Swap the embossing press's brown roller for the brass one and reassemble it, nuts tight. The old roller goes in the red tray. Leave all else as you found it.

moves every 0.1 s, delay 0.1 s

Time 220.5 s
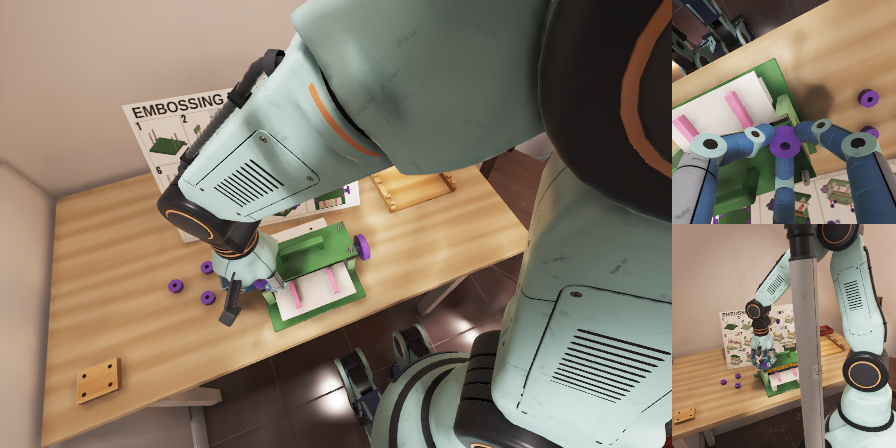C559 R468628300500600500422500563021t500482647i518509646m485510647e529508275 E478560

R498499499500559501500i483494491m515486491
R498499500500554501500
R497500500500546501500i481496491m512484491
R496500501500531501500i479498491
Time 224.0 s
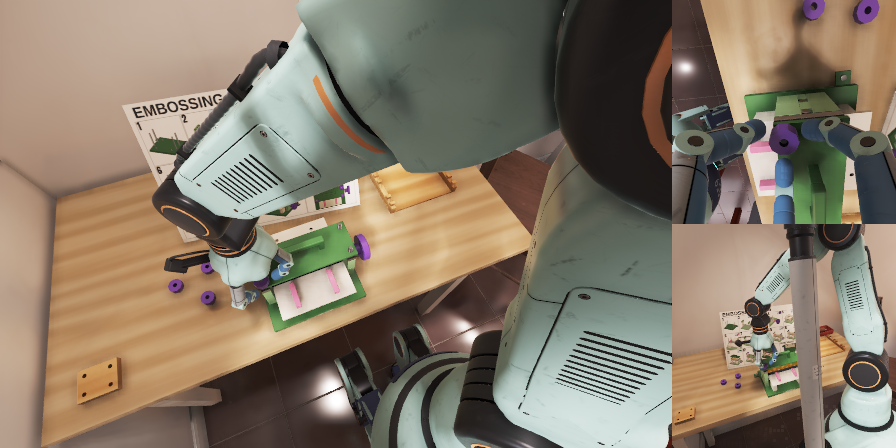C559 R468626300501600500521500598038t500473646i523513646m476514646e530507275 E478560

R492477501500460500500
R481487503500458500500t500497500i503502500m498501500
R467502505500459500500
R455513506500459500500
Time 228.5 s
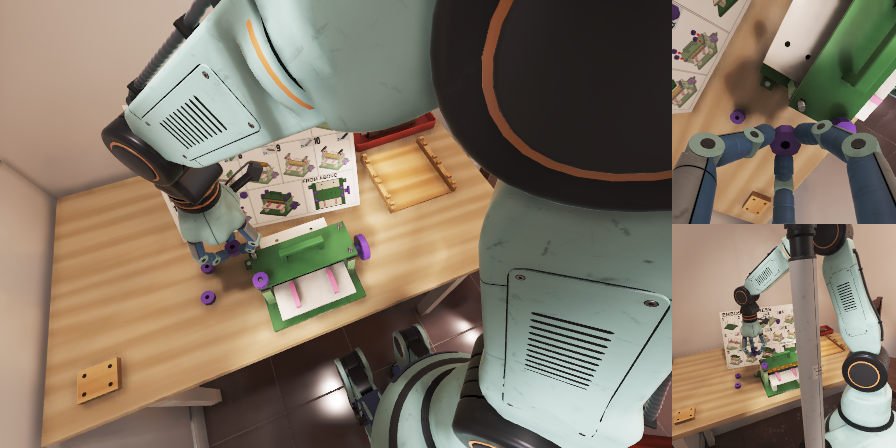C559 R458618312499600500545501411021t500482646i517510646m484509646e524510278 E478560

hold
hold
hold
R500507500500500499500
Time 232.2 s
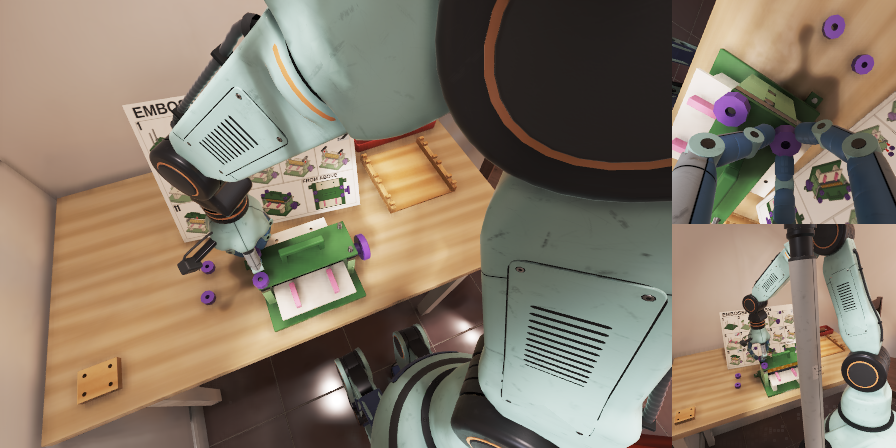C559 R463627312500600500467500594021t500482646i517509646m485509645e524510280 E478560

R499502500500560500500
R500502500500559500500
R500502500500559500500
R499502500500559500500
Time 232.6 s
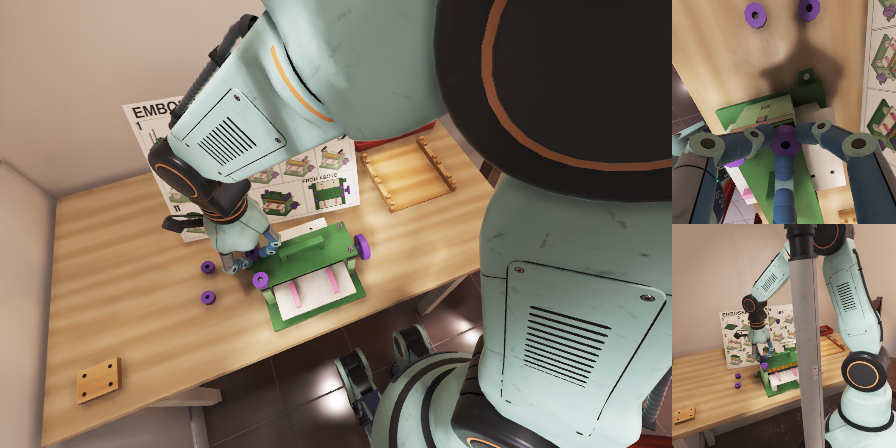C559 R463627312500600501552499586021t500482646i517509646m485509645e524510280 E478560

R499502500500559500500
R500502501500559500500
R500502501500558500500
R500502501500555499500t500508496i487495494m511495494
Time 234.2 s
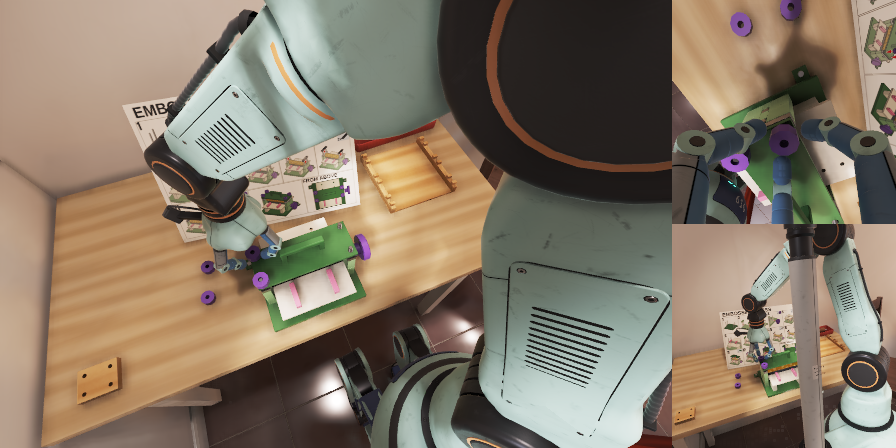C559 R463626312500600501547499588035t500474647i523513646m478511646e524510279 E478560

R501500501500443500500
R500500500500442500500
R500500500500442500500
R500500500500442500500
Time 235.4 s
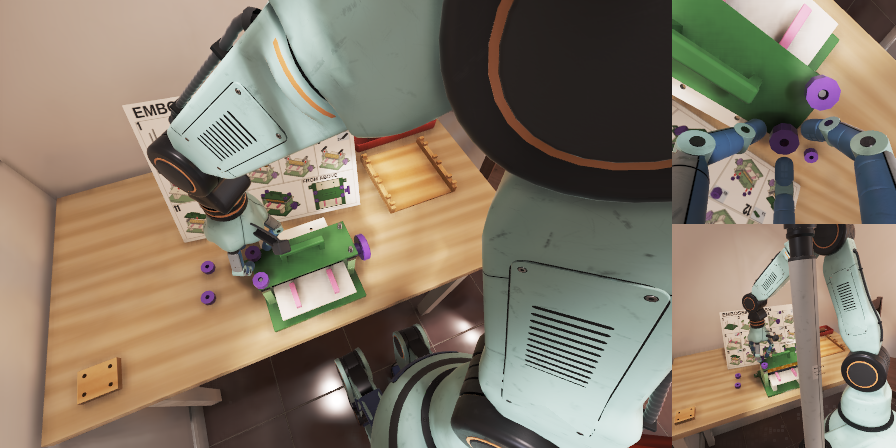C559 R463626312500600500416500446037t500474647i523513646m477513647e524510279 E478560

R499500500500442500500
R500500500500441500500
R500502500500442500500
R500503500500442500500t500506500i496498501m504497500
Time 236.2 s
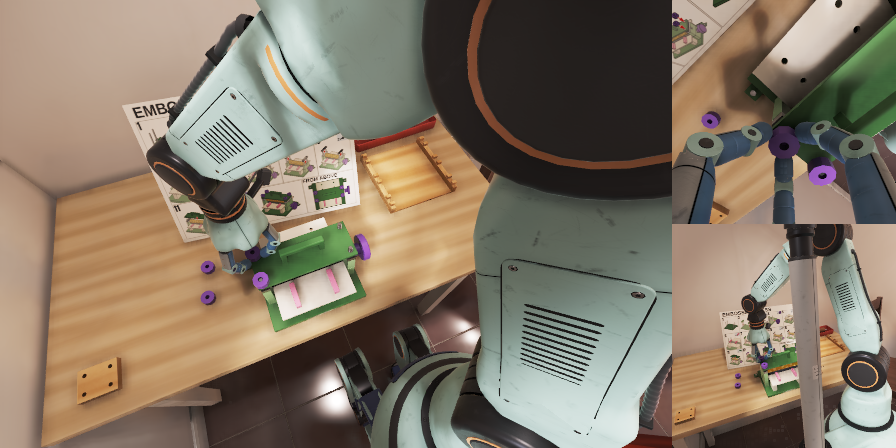C559 R463627312501600500564499423025t500480647i516510648m481511647e523511280 E478560

Rt500504498i494495497m505498498
Rt500508495i487491493m511495494
Rm511494494
Rt500509496i487491493m511494494
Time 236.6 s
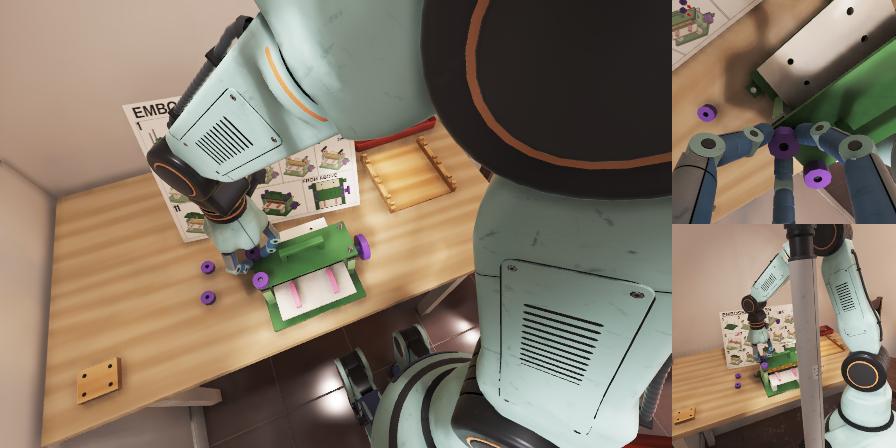C559 R463627312501600500567499426022t500481646i515510647m483510647e523511280 E478560

R500500500500504501500
R500500500500524501500
R500500500500546500500
R499500501500556500500t500510496i487491493m512494494
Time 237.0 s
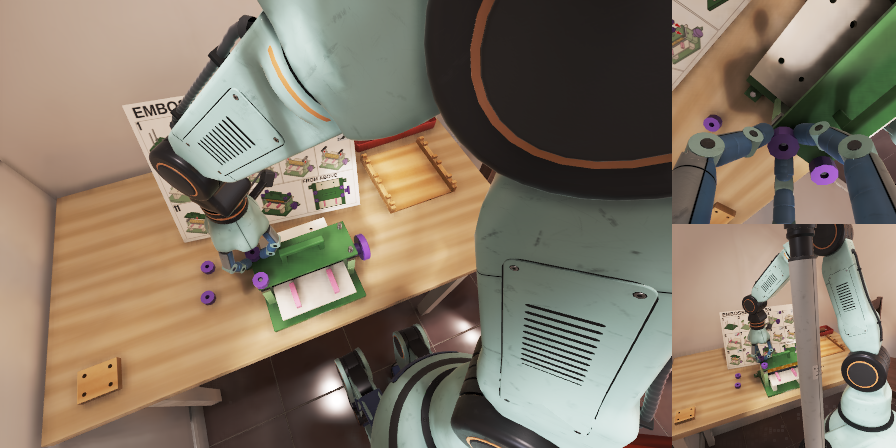C559 R463627312500600500547500412022t500481646i515509647m483510646e523510280 E478560

R500500501500559500500t500511495i485490492m513493493
R500500500500558500500t500512494i483489490m514491492
R500500500500558500500t500513494i482489489m515490491
R500500501500558500500i482489490
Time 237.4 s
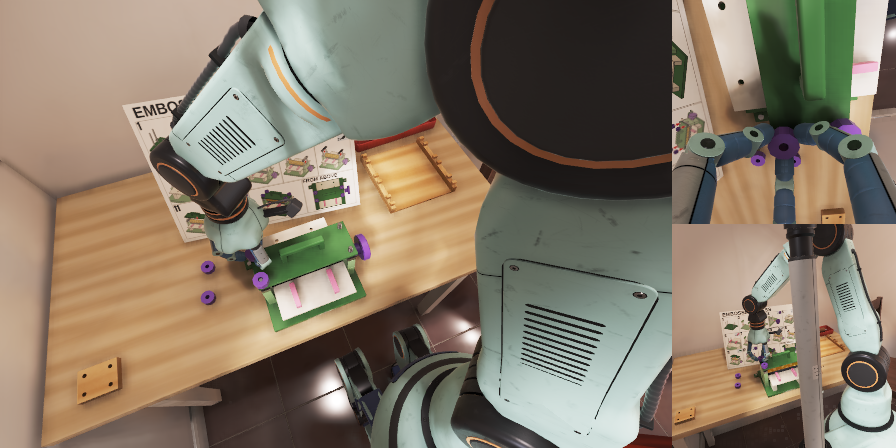C559 R463627312500600500462500407021t500481646i515509647m484510646e523510280 E478560

R500500501500559500500m515491492
R500500500500558500500
R500500500500557500500
R500500501500558500500
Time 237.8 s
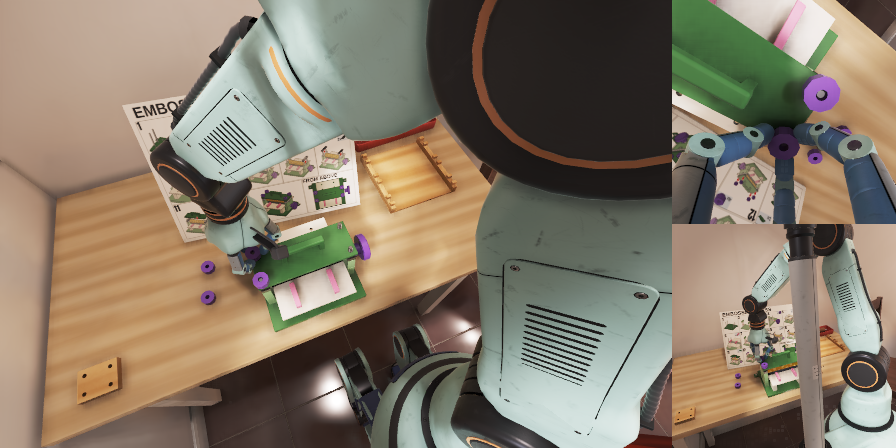C559 R463627312500600500404500471021t500482646i515509647m484510646e524510280 E478560

R500500500500558500500
R500500500500558500500
R500500500500558500500
R500500500500558500500
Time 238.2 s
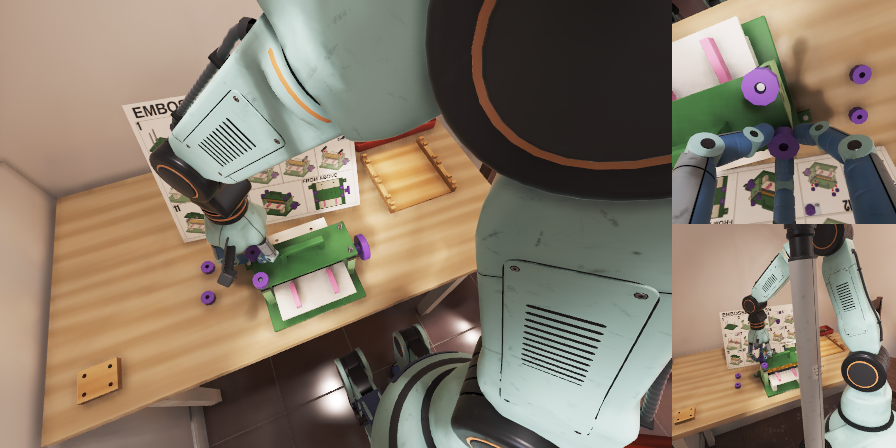C559 R463628312500600500416500555021t500481646i515509647m484510646e523510280 E478560

R500500500500558500500
R500500500500558500500
R500500500500558500500
R500500500500559500500i483489490m514490492
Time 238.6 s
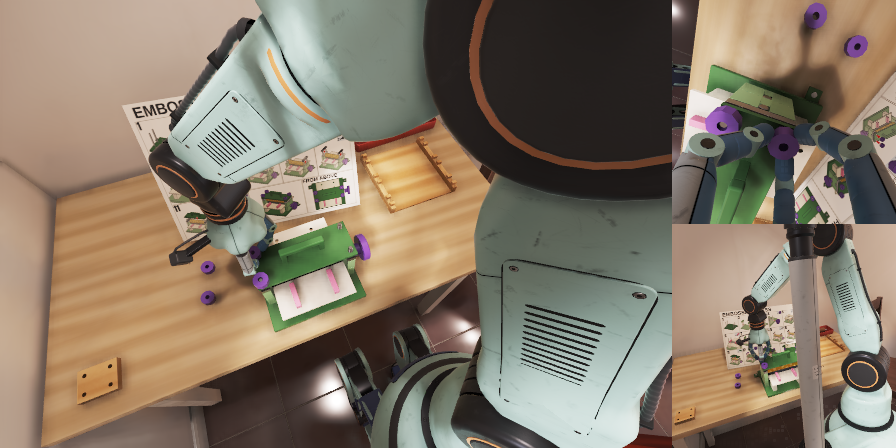C559 R463628312500600501489500599021t500481646i515509647m484510646e523510280 E478560

R500500500500558500500
R500500500500558500500
R500500500500558500500
R500500500501558500500t500511495i485490492m512491493
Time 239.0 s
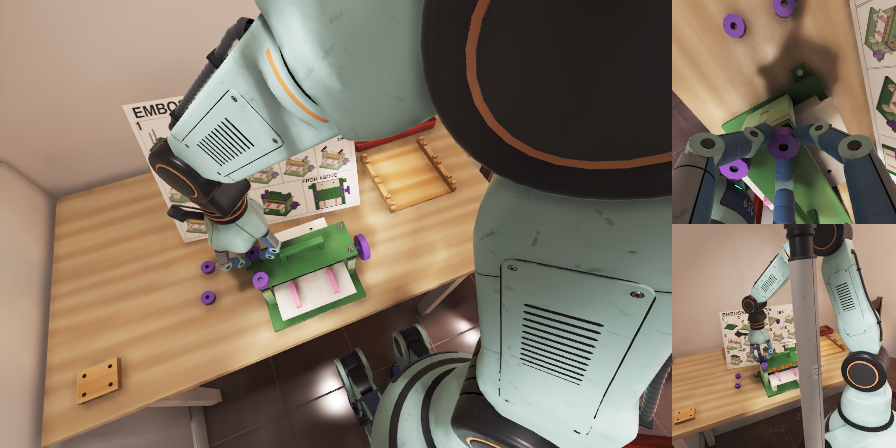C559 R463628312501600500570499571021t500481646i515509647m484510646e523511280 E478560

R500500500501558500500t500512494i484489491m514490492
R500500500500558500500t500513494i483489490
R500500500500553500500t500510496i487491493m511492494
R499500500500535500500t500503499i496497498m504498498
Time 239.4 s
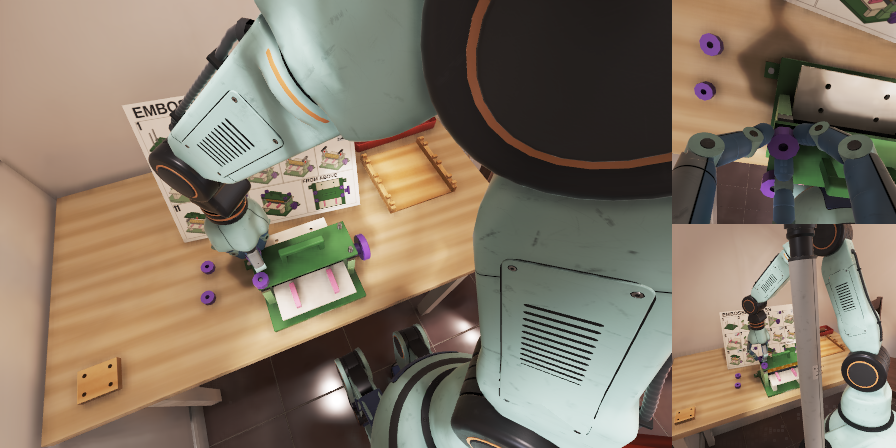C559 R463628312501600500600499492021t500481646i515509647m483509646e523511280 E478560

R499499500500514500500t500499500i501501500m499501500
R500499500500502500500t500497500i503502500m497501500
R500499500500494500500t500495500i504502500m496502500
R500497500500474500500t500493500i507504499m494503500
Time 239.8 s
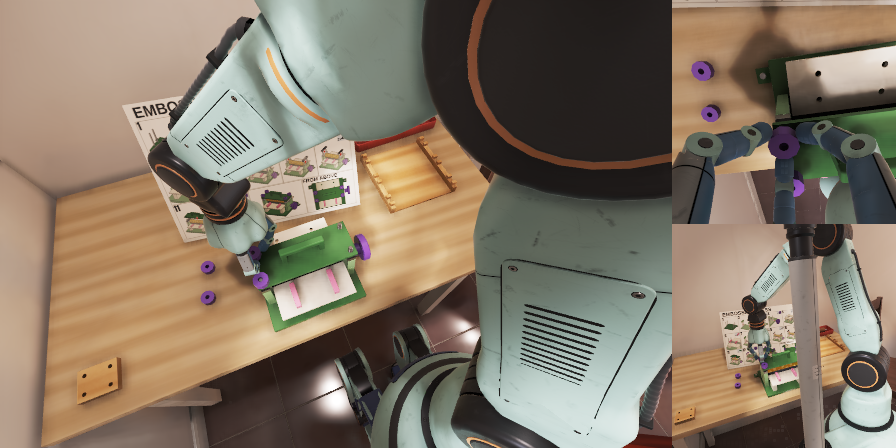C559 R463627312501600500596499473027t500479647i518511647m481511646e523511280 E478560

R500496500500453500500t500496500i505502500m497502500
R500497500500443500500t500498500i503501500
R500499500500443500500
R500500500500443500500
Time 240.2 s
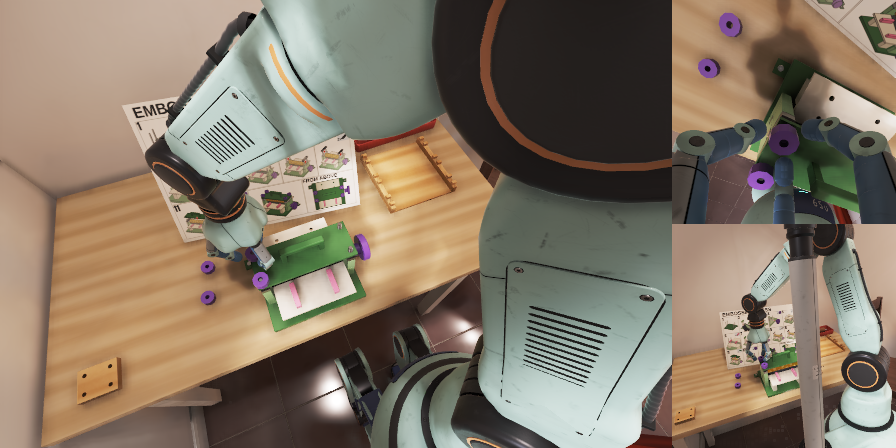C559 R463626312501600501591499541037t500474647i523513647m477513646e524510280 E478560

R500500500500443500500
R500500500500442500500
R501500501500442500500m499503501
R501500501499441500500
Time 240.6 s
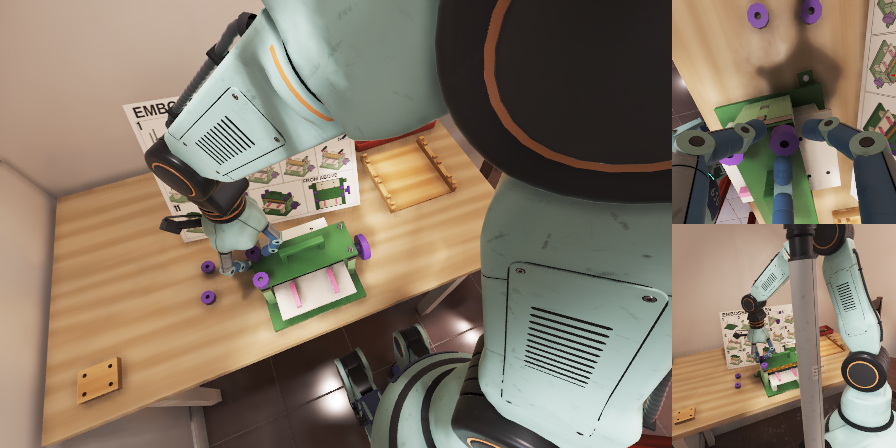C559 R463626312500600501528499596036t500474647i523513647m478512646e524510280 E478560

R500500500500441500500
R500500500500443500500
R500500500500442500500
R500500500500441500500
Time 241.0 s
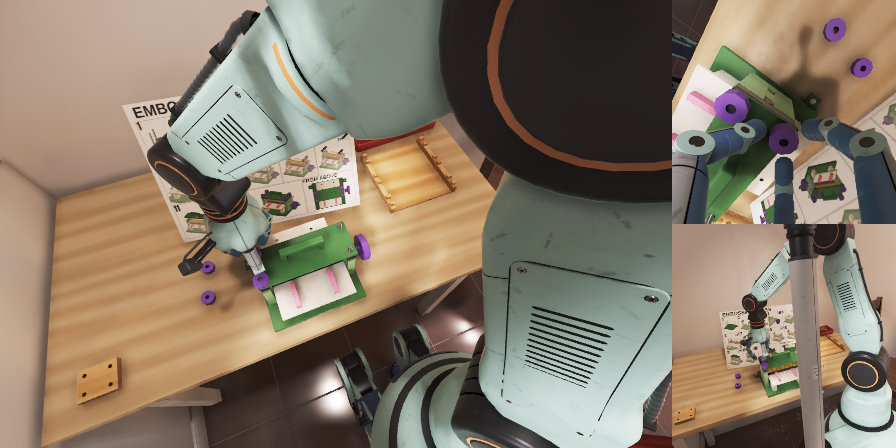C559 R463626312500600501443499582037t500474647i523513647m477513647e524510280 E478560

R500500500500442500500
R500500500500442500500
R500500500500442500500
R500500500500442500500
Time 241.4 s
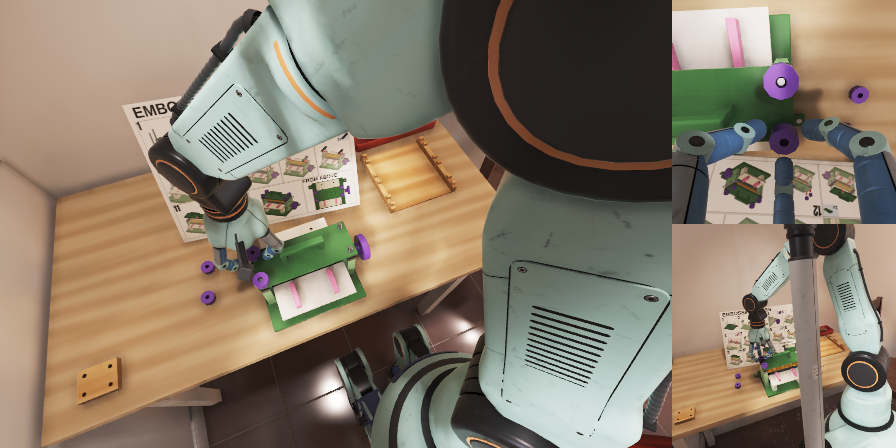C559 R463626312499600500400499509037t500474647i523513647m477513647e524510280 E478560

R500500500500442500500
R500500500500443500500
R500500500500442500500
R500500500500442500500
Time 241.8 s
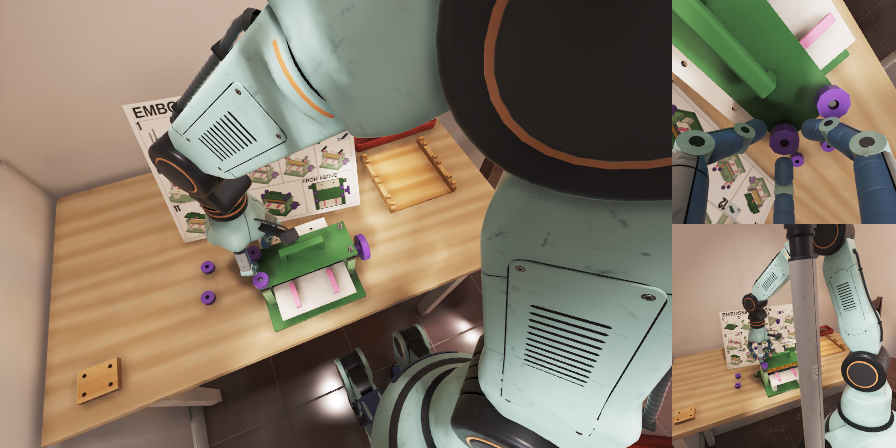C559 R463626312500600499430499429037t500474647i523513647m477513647e524510280 E478560

R500500500500442500500
R500501500501443500500
R500503500501442500500t500506500i495497500m505497500
R500504500500442500500t500510500
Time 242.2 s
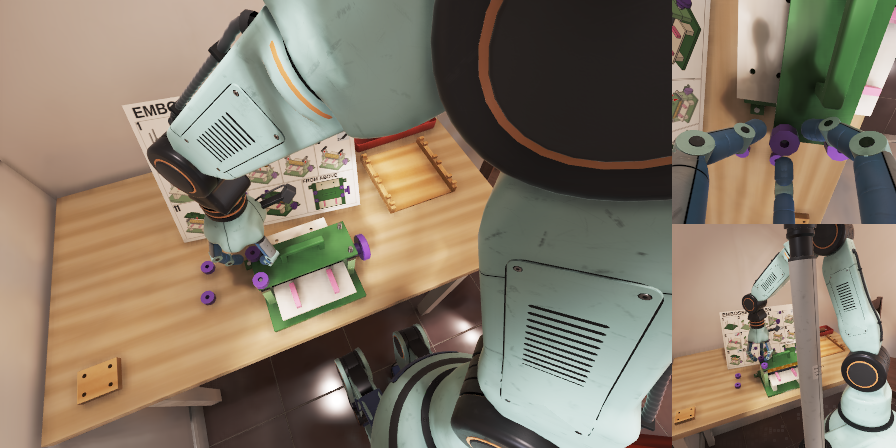C559 R463626312500600500511500401036t500474647i523513647m477513647e524510280 E478560

R500503500500446500500t500505500i495497500m505497500
R500502500500467500500t500505500i497496500m505497500
R500501500500489500500t500503499i497497499m503498499
Rt500508496i490494495m509495495
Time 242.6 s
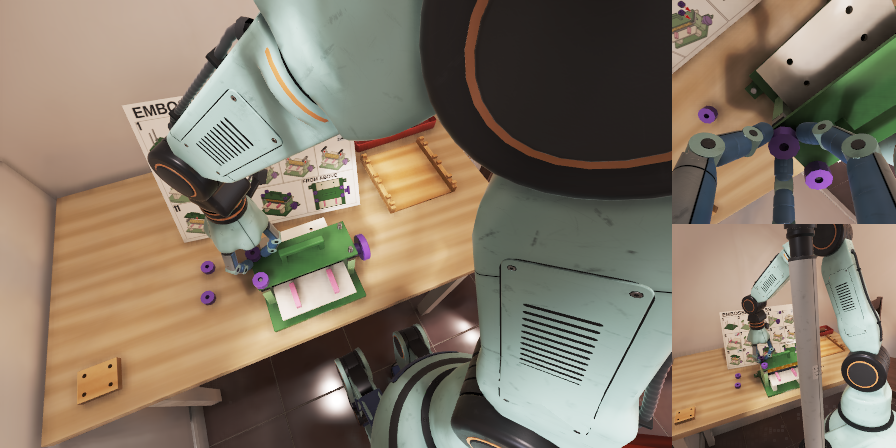C559 R463627312501600500567499426024t500481647i517511647m482510647e523511280 E478560

Rt500512494i485491491m515492491
Rt500513493i484490490m516491491
Rt500509496i489492494m510495495
R500500500500504500500
R500500500500525500500
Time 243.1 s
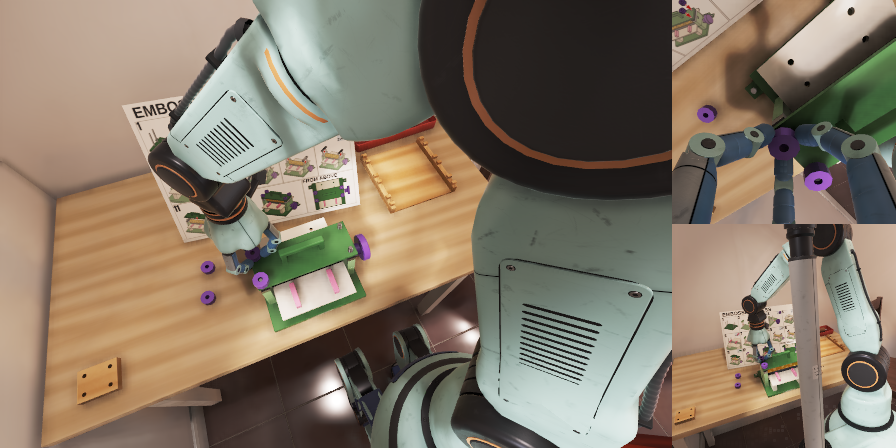C559 R463628312501600500567499426021t500482646i516511646m483509646e523511280 E478560

R500500500500546500500
R500500500500556500500i488493494m511493494
R500500500500559500500i488494494m509492495
R500500500500558500500t500510496i486493493m510491494
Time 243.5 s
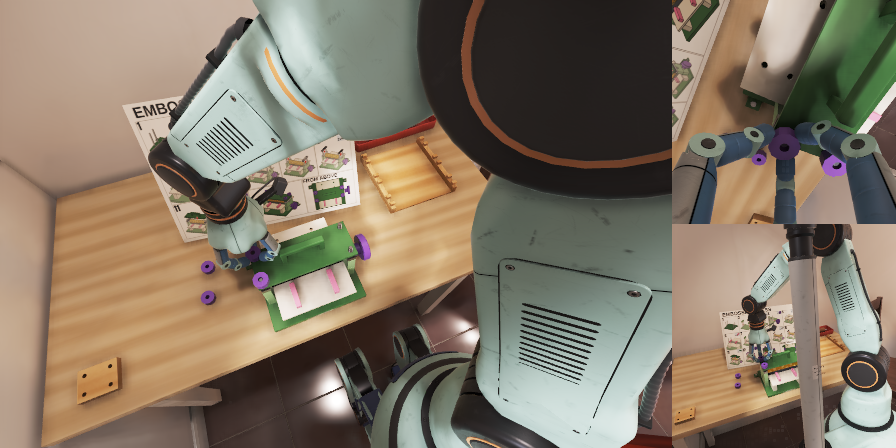C559 R463628312501600500516500401022t500482646i517510646m484511646e523511280 E478560

R500500500500557500500t500511495i485492492m512491493
R500500500500558500500t500513494i483491491m514490492
R500500500500558500500
R500500500500559500500
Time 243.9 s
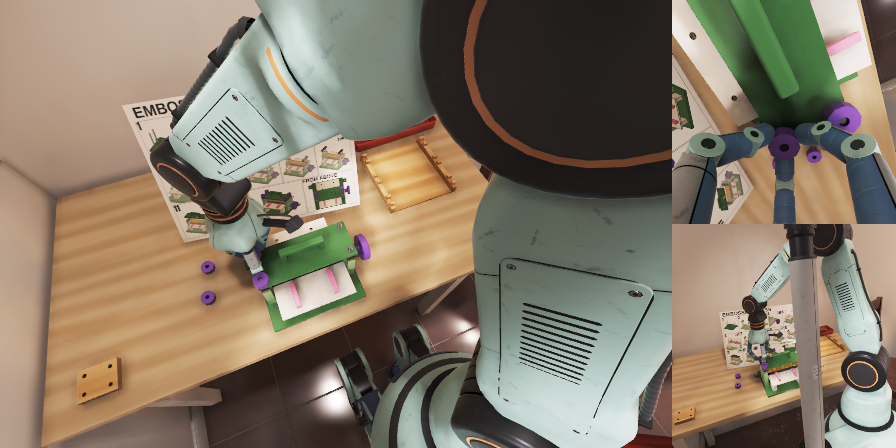C559 R463628312500600499434500425021t500482646i516510646m484510646e523511280 E478560

R500500500500558500500
R500500500500558500500
R500500500500558500500
R500500500500558500500
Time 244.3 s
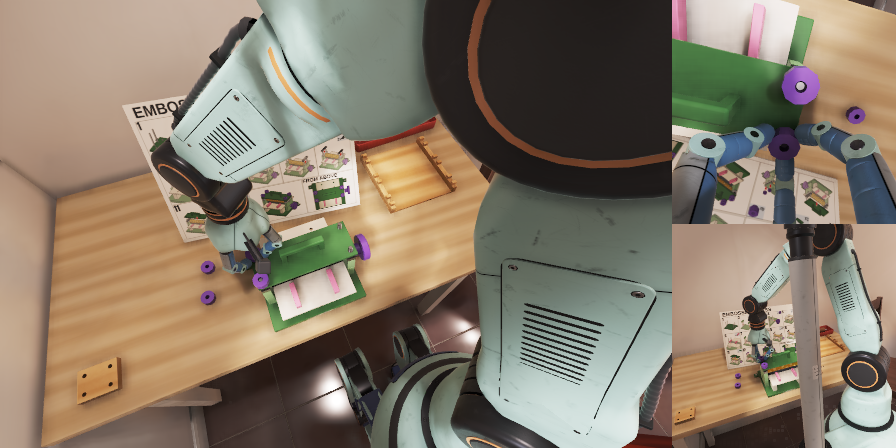C559 R463628312500600500400500503021t500482646i516510646m484510646e523511280 E478560

R500500500500557500500
R500500501500558500500m513489493
R500500501500558500500
R500500500500558500500
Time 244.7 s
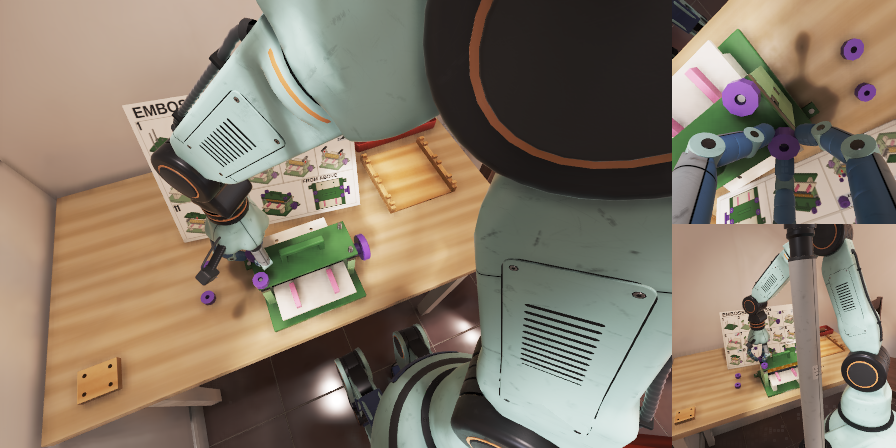C559 R463628312500600500439500579021t500482646i516510646m484510646e523511280 E478560

R500500500500558500500
R500500500500558500500
R500500500500559500500
R500500500500558500500
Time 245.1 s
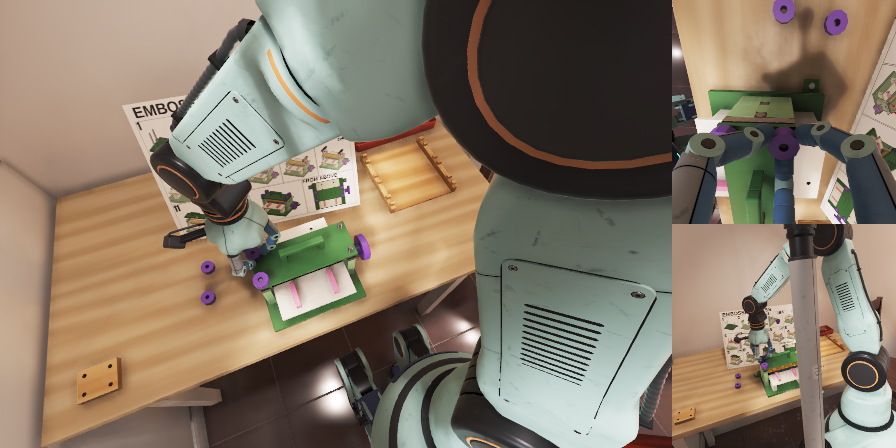C559 R463628312500600500522500597021t500482646i515510646m484509646e523511280 E478560

R500500500500557500500
R500500500500557500500t500511495i486492492m511490493
R500500500500558500500t500513494i484491491m513490492
R500500500500558500500
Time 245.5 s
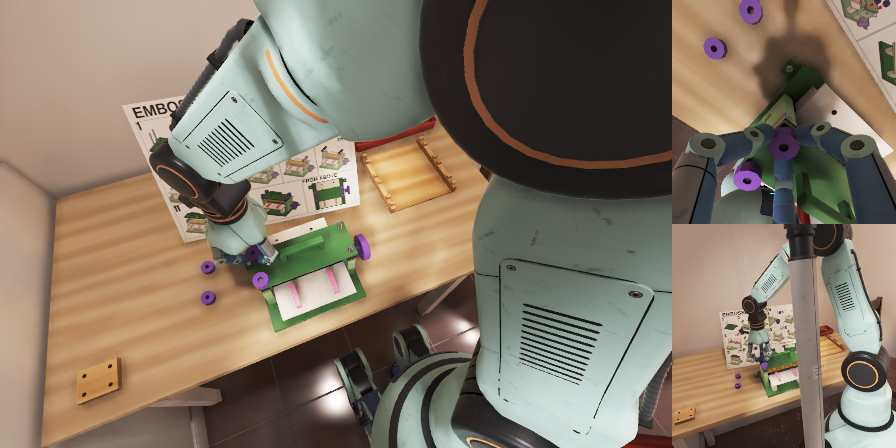C559 R463628312500600500589500545021t500482646i515510646m484509646e523511280 E478560

R500500500500554500500t500510496i488493494m510492495
R500500500500534500500t500503499i496497498m504497498
R500499500500514499500t500499500i501500500m499500500
R500499500500502499500t500497500i503502500m497501500
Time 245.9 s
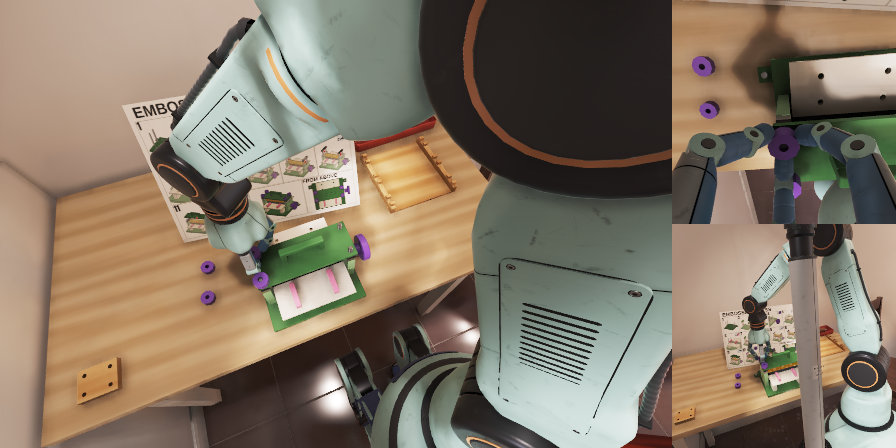C559 R463628312500600500596500474022t500481647i516511646m483510646e523511280 E478560

R500499500501494500500t500495500i504503500m496502500
R500497500500474500500t500493500i506503500m494503500
R500496500500453500500t500495500i504502500m496503500
R500497500500444500500t500498500i503500500
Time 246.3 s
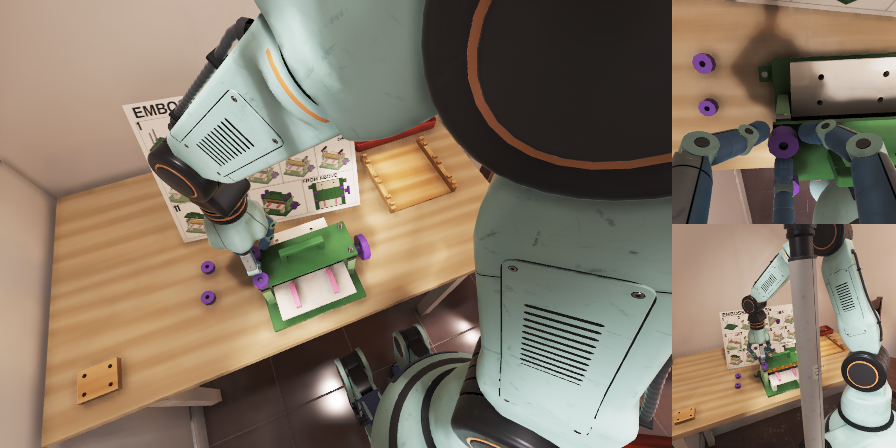C559 R463627312501600500599499489032t500476647i520513646m479512647e523511280 E478560

R500499500500442500500
R500500500500441500500
R500500500500441500500
R500500500499441500500
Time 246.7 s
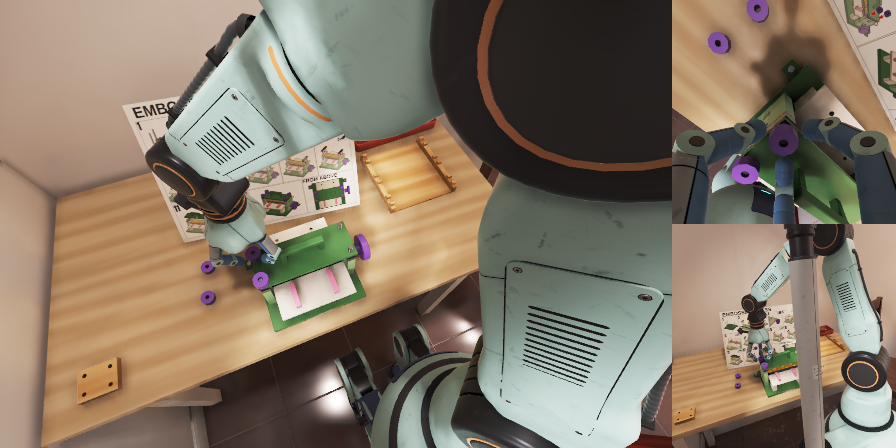C559 R463627312501600501573499569037t500474647i523513646m477514647e524510280 E478560

R501500501499441500500
R501500501500441501500
R500500500500441501500
R500500500500441500500
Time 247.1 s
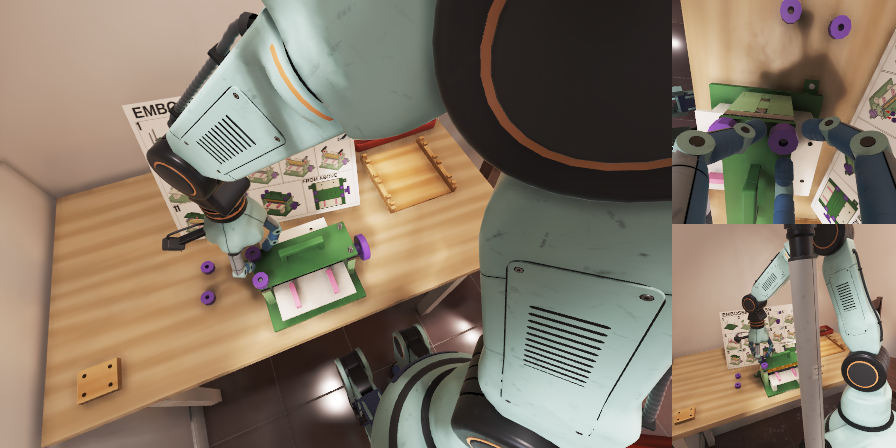C559 R463626312500600501493499600037t500474647i523513646m477513646e524510279 E478560

R500500500500442500500
R500500500500441500500
R500500500500440500500
R500500500500441500500
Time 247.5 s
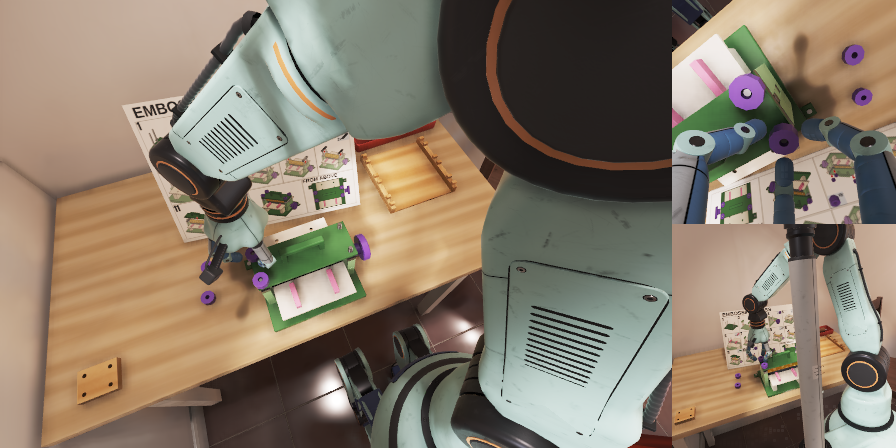C559 R463626312499600500418499557037t500474647i523513646m477514646e524510280 E478560

R500500500500442500500
R500500500500442500500
R500500500500442500500
R500500500500441500500
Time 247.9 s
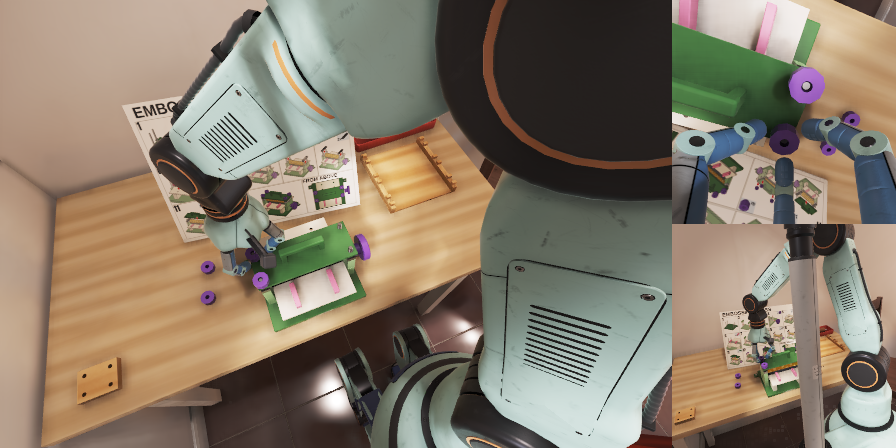C559 R463626312500600499404499472037t500474647i523513646m477514646e524510280 E478560

R500500500500442500500
R500501500501441500500
R500503500501441500500t500506500i495497500m505497500
R500504500500441500500t500502500i498499500m501499500
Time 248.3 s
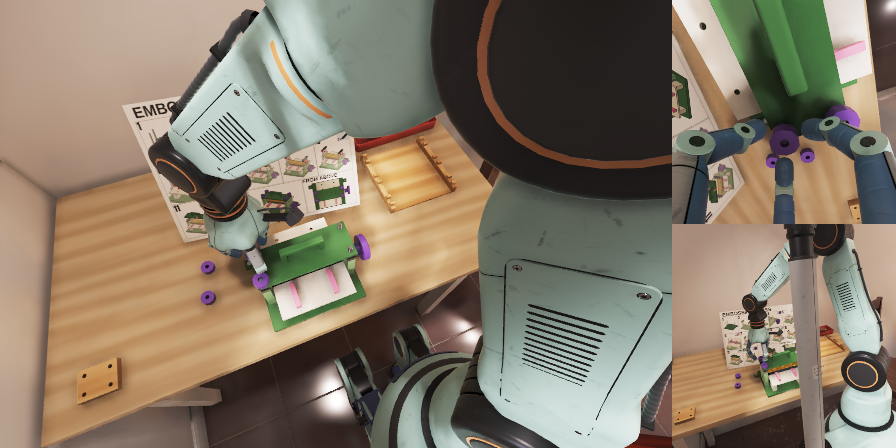C559 R463627312500600500462500408037t500474647i523513646m477514646e524510280 E478560

R499503500500446500500t500506498i493496497m507496497
R500502500500466500500t500505500i496498500m504497500
Rm503498501
Rt500501501i503502501m497502501
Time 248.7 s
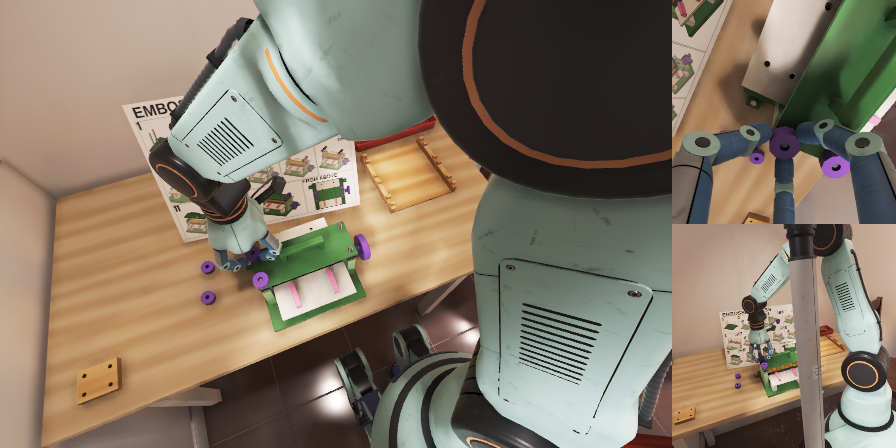C559 R463628312501600500534500406025t500480646i518510645m482510645e523511280 E478560

R500500500500500500500t500503498i496497498m505498497
Rt500508495i490493494m512494493
Rt500511494i485491492m515491492
R500500500500504500500t500507497i491494496m509495497
R500500500500525500500m508495497
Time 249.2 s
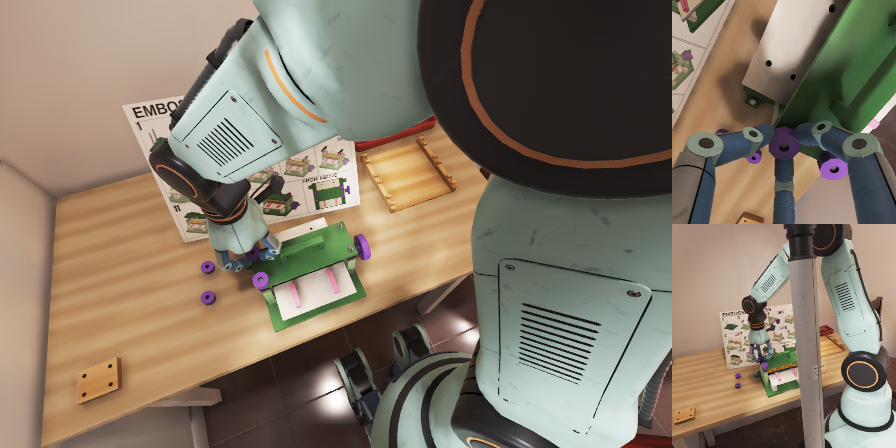C559 R463628312501600500535500406022t500482645i516510645m483510645e523511280 E478560

R500500500500547500500
R500500500500557500500i490495495m508494496
R500500500500559500500t500509496i489494494m510493495
R500500500500558500500t500510495i487493493m511492494
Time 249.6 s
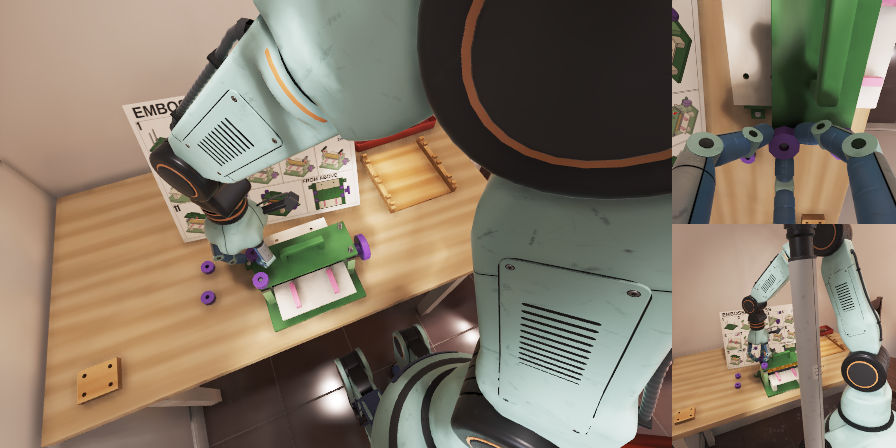C559 R463628312500600500477500403022t500481646i517509645m483510645e523511280 E478560

R500500500500559500500t500511495i486492493m512492494
R500500500500559500500
R500500500500559500500
R500500500500559500500
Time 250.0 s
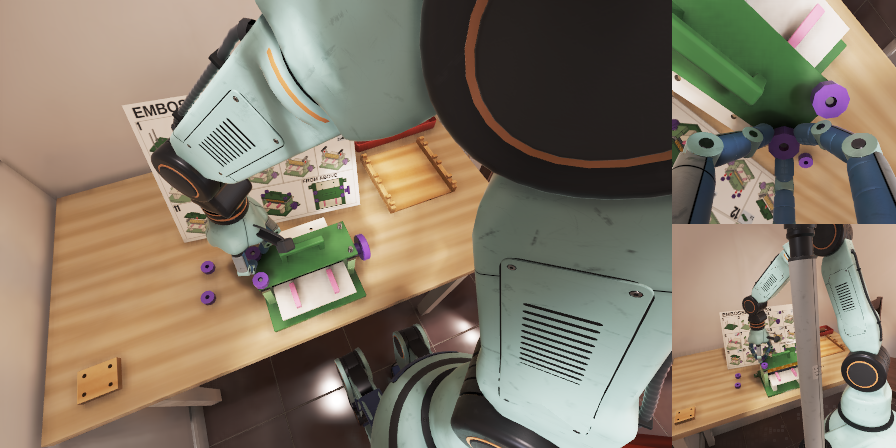C559 R463628312500600500410500457022t500481646i516509645m484510645e523511280 E478560

R500500500500558500500
R500500500500558500500
R500500500500559500500
R500500500500559500500
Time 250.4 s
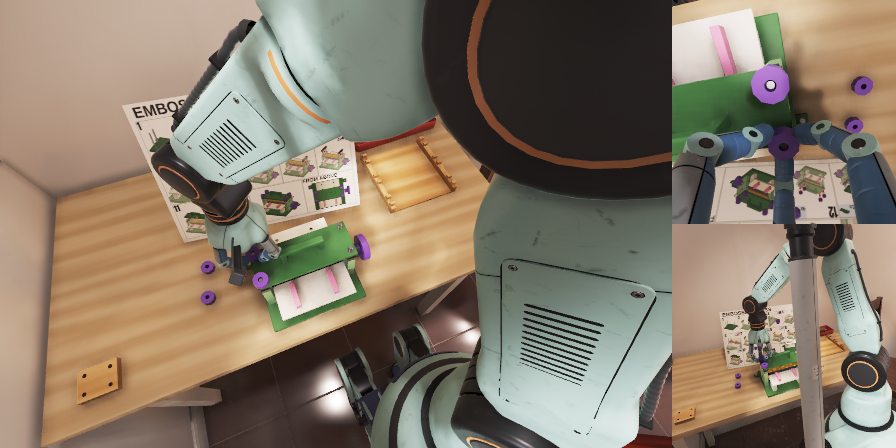C559 R463628312500600500409500542022t500481646i516509645m484510645e523511280 E478560

R500500500500559500500
R500500500500559500500t500509496i488495494m508493496
R500500500500558500500t500507497i490497495m505493497
R499500500500550501500t500509496i487497494m505492496
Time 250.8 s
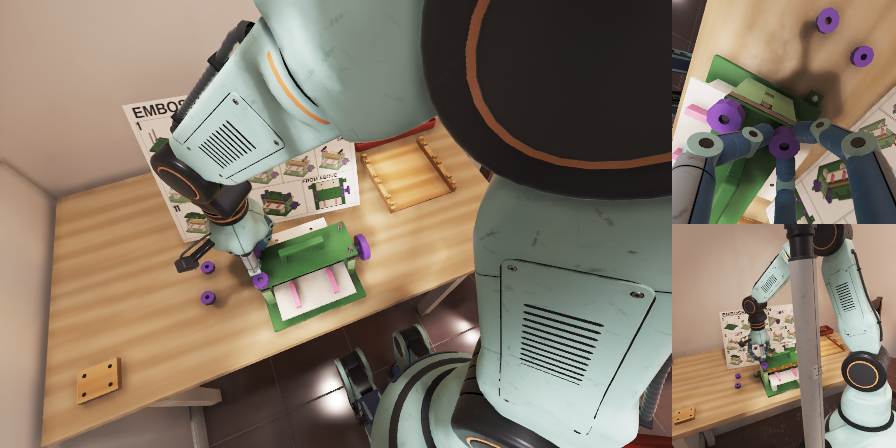C559 R463628312500600501476499597022t500481646i518507645m485511645e523511280 E478560

R499500501500538501500t500510496i484497493m506492496
R500500501500522500500t500511495i484499493m509489494
R501500500500508500500i484501494
Ri483503494m508486494
